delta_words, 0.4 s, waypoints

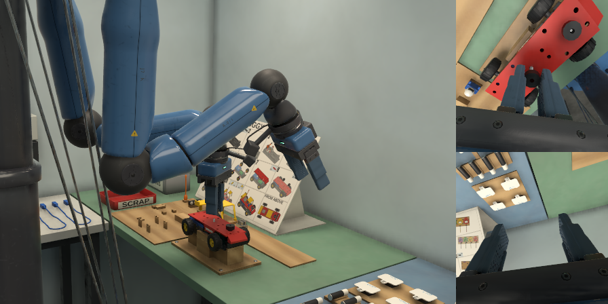R 184 336 1232, 45 87 22, -45 0 89, 68. L -22 477 1438, 0 100 0, -43 0 -90, 21. Base. Camera 595, 1 23 97, 100 -2 0

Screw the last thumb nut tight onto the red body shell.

R right 0 L down 7 away 1 cw 1 close 21 B500500500
